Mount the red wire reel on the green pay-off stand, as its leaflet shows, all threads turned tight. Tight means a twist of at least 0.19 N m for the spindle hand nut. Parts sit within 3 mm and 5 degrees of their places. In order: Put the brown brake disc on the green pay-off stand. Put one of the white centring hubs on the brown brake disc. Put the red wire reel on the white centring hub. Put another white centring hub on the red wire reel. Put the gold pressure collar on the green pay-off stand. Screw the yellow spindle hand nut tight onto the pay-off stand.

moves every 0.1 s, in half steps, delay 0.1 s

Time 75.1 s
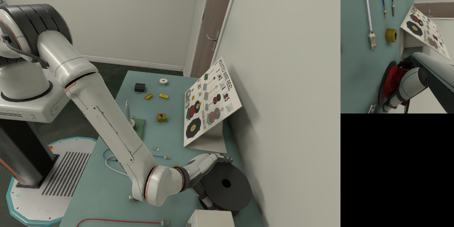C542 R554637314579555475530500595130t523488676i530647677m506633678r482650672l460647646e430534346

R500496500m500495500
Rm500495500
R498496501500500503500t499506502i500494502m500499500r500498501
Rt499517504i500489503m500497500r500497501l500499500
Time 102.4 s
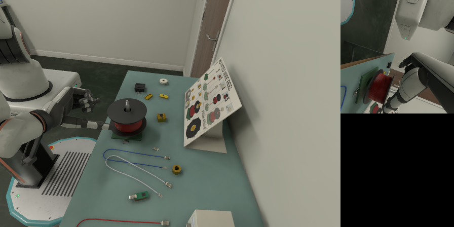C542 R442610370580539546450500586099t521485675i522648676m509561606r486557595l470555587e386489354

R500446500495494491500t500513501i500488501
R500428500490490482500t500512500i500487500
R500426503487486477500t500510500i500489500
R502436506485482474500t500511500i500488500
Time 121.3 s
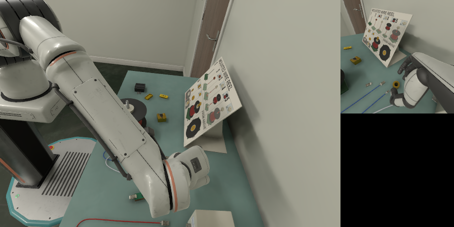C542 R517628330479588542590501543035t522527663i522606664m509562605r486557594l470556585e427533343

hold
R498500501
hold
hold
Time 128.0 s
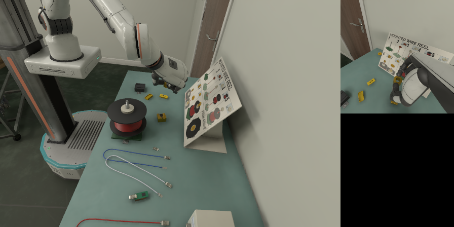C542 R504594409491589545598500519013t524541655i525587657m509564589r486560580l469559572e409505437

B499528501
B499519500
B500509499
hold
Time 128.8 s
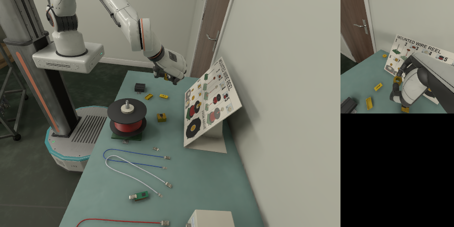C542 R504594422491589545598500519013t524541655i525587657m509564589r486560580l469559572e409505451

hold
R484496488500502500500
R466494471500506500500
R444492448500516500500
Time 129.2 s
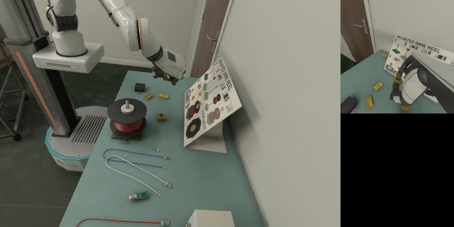C542 R502594420491589545598500518013t524541655i525587657m509564589r486560580l469559572e408505450

R428492433500526500500
R418492425500530500500
R417494424500530500500
R418496425500530500500
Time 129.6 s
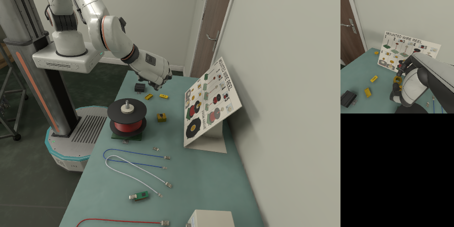C542 R487593405501589546600500499013t524541655i525587657m509564589r486560580l469559572e399499449

R418500425498530501500
R420506427498530501500
R424512431498528501500
R444520451498518501500
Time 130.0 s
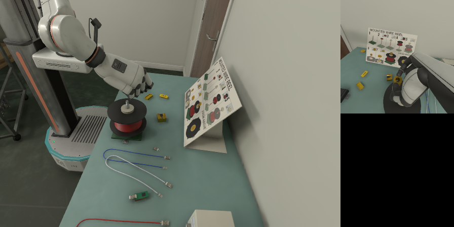C542 R470594388511589545597500476013t524541655i525587657m509564589r486560580l469559572e388496447

R468524472498508501500
R489518491
R497504500498500501500
hold
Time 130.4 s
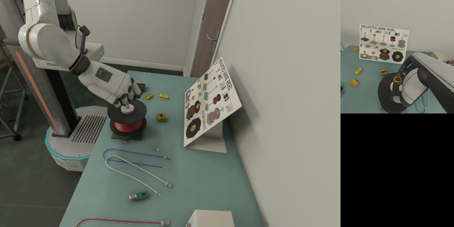C542 R464598382514589544595500470013t524541655i525587657m509564589r486560580l469559572e385497444

hold
hold
R504508502
R507518502
R504528502
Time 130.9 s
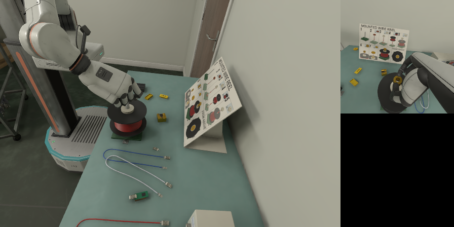C542 R465599382514589543595500470013t524541655i525587657m509564589r486560580l469559572e385497444

R501530502
R500532503
R500530503
R497526503
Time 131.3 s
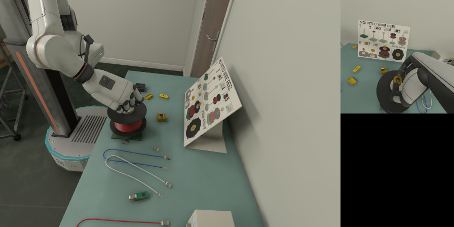C542 R466606382514589544595500470013t524541655i525587657m509564589r486560580l469559572e387499442

R497520503
R498508501
hold
hold
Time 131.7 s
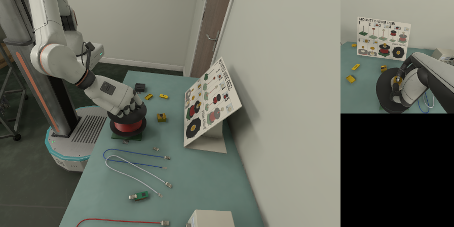C542 R465610383514589544595500470013t524541655i525587657m509564589r486560580l469559572e387501440

hold
Rt500504499i501496498
Rt499500500i500499500
Rt500499500i500501500
Rt500498500i500502500
Rt500498500i500502500
Rt500497500i500503500
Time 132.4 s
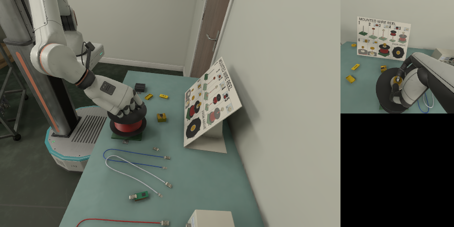C542 R465610382514589543595500470016t524539655i525589657m509564589r486560580l469559572e387501440

Rt499493500i498510500m500498506r500500504l501498504
Rt496489508i497514504m500497510r500498505l500498504
Rt496488516i497516514m500498511r500496506l501498508
Rt499489516i499508512m500500509r500498508l501498506
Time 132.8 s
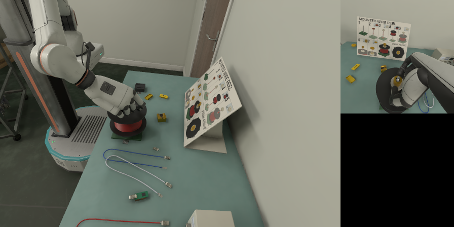C542 R465610382514589543595500470031t522529661i523602661m509561597r486558584l469557576e387501440

Rt498497508m500501506l500500504
Rt500495503i500502503r500501505l500500502
Rt499498499r500500503l501500502
Rt497496498m500500501l501500502
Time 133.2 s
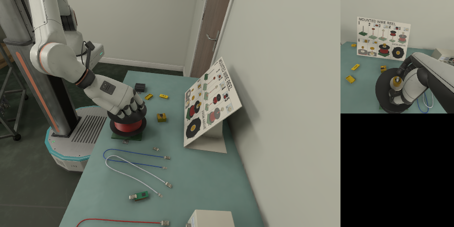C542 R465610382513589543595500470041t522523673i522609672m509562605r486557592l469556582e387501440

R498498504t497500496r500500501l501500502
R498488504t497501497l500499502
R500466503t500502499
R500438503t502501502
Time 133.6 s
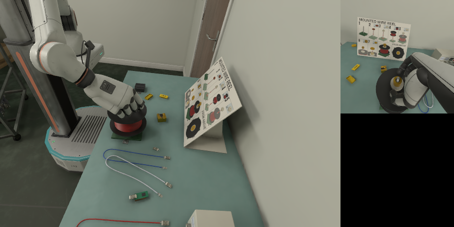C542 R465608383514589543595500470041t519524668i522610673m509562605r486557593l470555585e387500441

R505420514498502501500
R513410536498504501500
R523416562497504503500t501499501
R532432581494506502500
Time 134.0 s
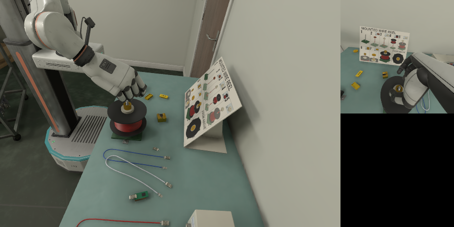C542 R468591388514590542595500467040t521524671i522610673m509562605r486557593l469555585e385493449

R537450593493508504500t500499501
R542462602494508505500
R545474602494508505500
R546482601492508507500
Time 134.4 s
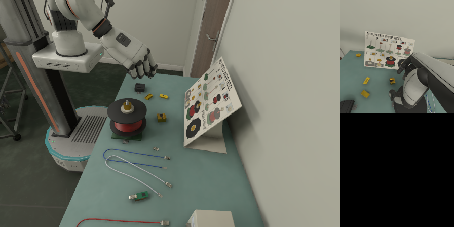C542 R476581408514592536592501461042t521523672i522610673m509562605r486557593l469555585e381483468

R547488602491510505500
R550492602493510504500
R552498598493508504500
R552502593493508504500
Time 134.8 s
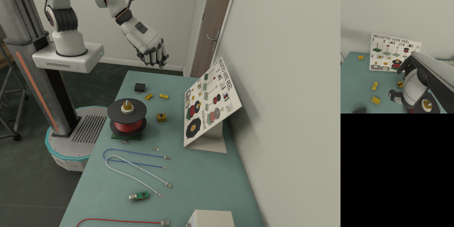C542 R487580429512595530589503455042t521523672i522610673m509562605r486557593l469555585e377478482

R548504585494508502500
R545506578494508502500
R542506569496508501500
R539508562497506503500
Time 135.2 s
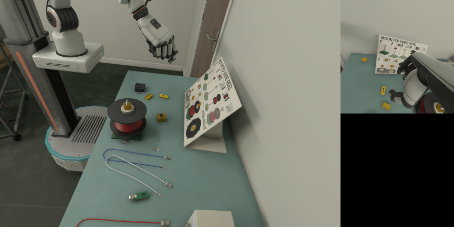C542 R498581447511596524586503449042t521523672i522610673m509562605r486557593l469555585e376477488

R537510558497506503500
R538512555496506501500
R536512553496506501500
R538514555497506503500
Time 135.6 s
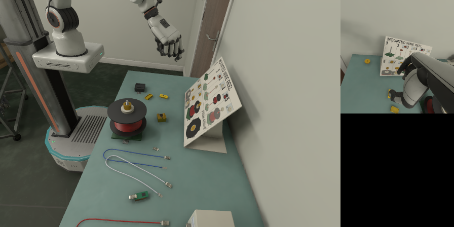C542 R506584459510597520584503445042t521523672i522610673m509562605r486557593l469555585e380478490

R542516554496506501500
R546520555494506502500
R551524561494508502500
R561530566494510502500
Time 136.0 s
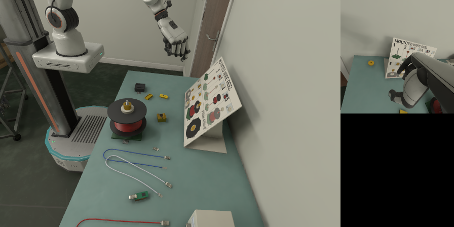C542 R516588471508598516581503441042t521523672i522610673m509562605r486557593l469555585e388480492

R571538568493510504500
R577544566493510504500
R578550562493510504500
R578552552493508504500
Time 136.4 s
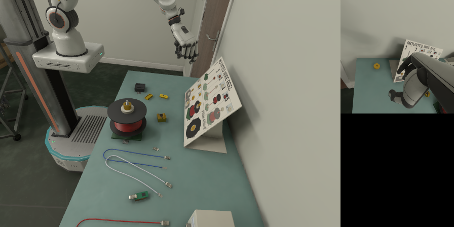C542 R532597486505599511576503435042t521523672i522610673m509562605r486557593l469555585e405486496

R581556541493508501500
R583562531493510501500
R581566516491510502500
R581570504493508501500
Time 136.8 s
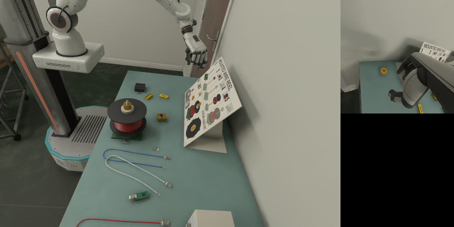C542 R550610494502600505571502430042t521523672i522610673m509562605r486557593l469555585e425502502

R576572492496508501500
R571572478496506501500
R559566470496504498500
R539554471
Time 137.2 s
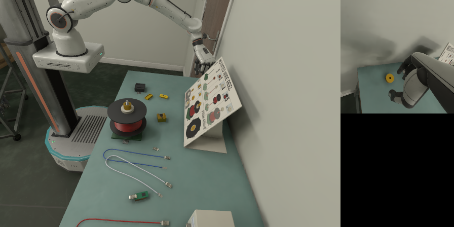C542 R566626492499600500567501426042t521523672i522610673m509562605r486557593l469555585e441526504

R520530480
R507512486500500497500
hold
hold
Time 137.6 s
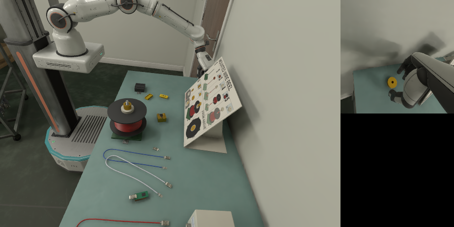C542 R570633488500600500567500426042t521523672i522610673m509562605r486557593l469555585e446537503

hold
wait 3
R497496497
R499496496
hold
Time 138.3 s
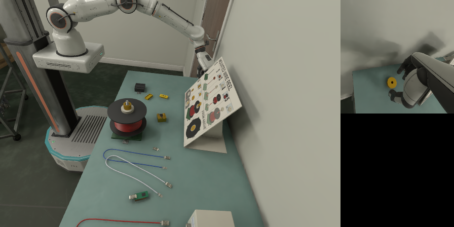C542 R570633488500600500567500426042t521523672i522610673m509562605r486557593l469555585e446536503

hold
hold
R497512503t500501498i500498496
R495526504t500505491i500495491
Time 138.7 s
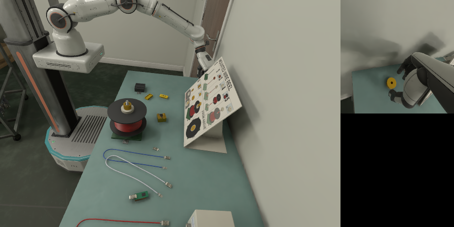C542 R571633488500600500567500426041t521523672i522610672m509562605r486557593l469555585e446536503

R497542503t500505490i500495491
R498544501500498500500t500503491i501496491
R497538500t502503491i502496492
R499524498t502504493i501496495
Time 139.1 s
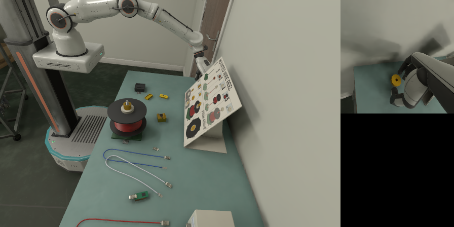C542 R570642489499600500567500426032t522529660i523603660m509562605r486557593l469555585e447541503

R499510498t502504496i501496498
Rt500503499i500495500
Rt500503500i500495500
Ri500495500
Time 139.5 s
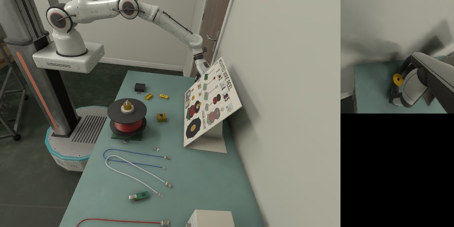C542 R571644489500600500567500426024t523534655i524597656m509562605r486557593l469555585e448543503

Rt500499501i500499499l501500499
Rt500502500i500497498m500500497r500501498l501501497
Rt500505499i501495498m500499495r500500496l501501496
Rr500500496l501501496
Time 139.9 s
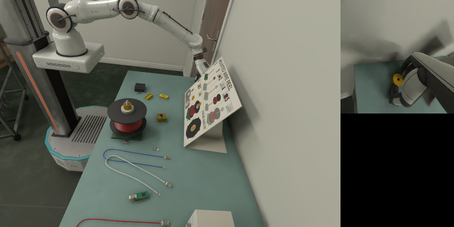C542 R570644489500600500567500426024t523534655i524596655m509562603r486557592l470556583e448543503

Rt501507498i501493499m500500495r500500496l501501496
Rm500500495r500500496l501501497
Rt501508498m500500496r500501496l500501497
Ri501493498m500500496r500501496l500501497
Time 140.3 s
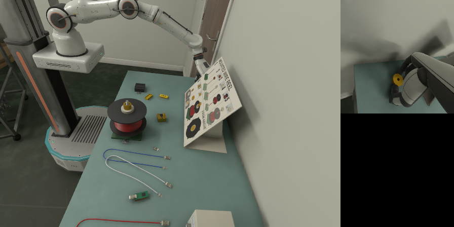C542 R570644489500600500567500426022t524535655i524594656m509561597r486557587l470557578e448543503

Rm500500496r500501496l500501497
Rm500500496r499501496l500501497
R497496500m500501497l500501497
R497484500m500501497r499502498
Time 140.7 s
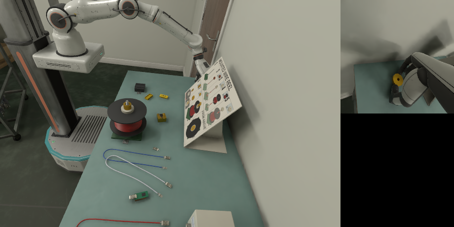C542 R570644489500600500567500426022t524535655i524595656m509561592r486559582l469559574e448543503

R494470500
R483462505500502500500m500502499r500502499
R464462513500504500500
R437458516500510500500
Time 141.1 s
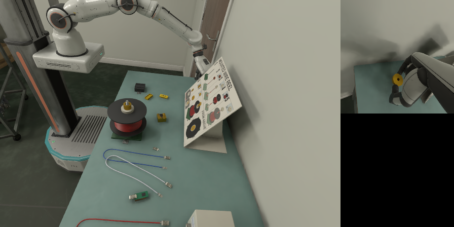C542 R568639490500600500567500425023t524535655i524595656m509564589r486560580l469559573e446538503

R416452510500518500500
R405450501501526502500
R403452490500534503500
R405454474500536503500
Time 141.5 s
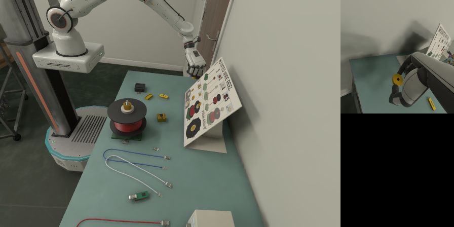C542 R550629491501600500555500416023t524535655i524595656m509564589r486561580l469559572e437518505

R406456466500536503500
R409460455501538504500
R413460446500538506500
R417462440500536506500
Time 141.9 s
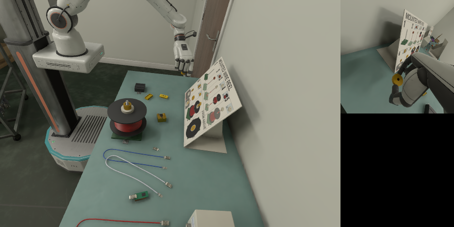C542 R530620483502600501529500404023t524535655i524595656m509564589r486561580l469559572e427504504

R419464435498536504500
R422466430500538503500
R427468426500538503500
R430470420500538503500
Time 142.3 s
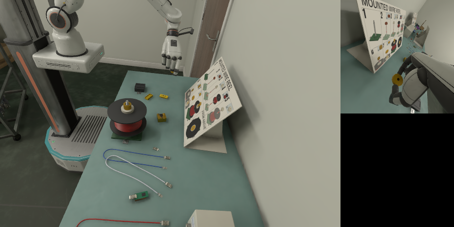C542 R513613469502600500502500400023t524535655i524595656m509564589r486561580l469559572e419496500

R433472421500536503500
R433472415500538503500
R437474414500538503500
R442476413498536504500
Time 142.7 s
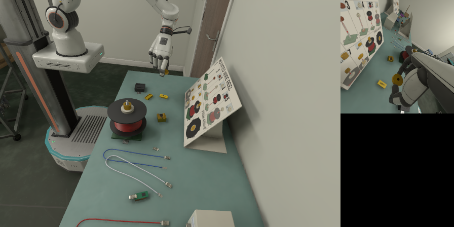C542 R499607452502600501475501403023t524535655i524595656m509564589r486561580l469559572e412491493

R442478410498536504500
R445478407498538501500
R448480407498538501500
R448480405498536501500
